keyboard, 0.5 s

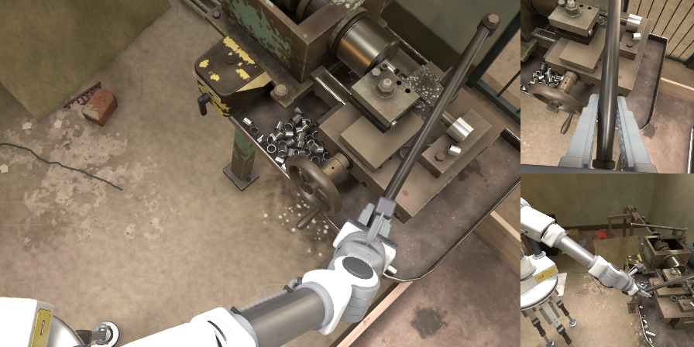R 201 789 226, 37 72 59, 85 1 -53, 21. Camera 1895, 1 93 36, 100 -1 0

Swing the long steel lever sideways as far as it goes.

> d35 s19 q5 x21
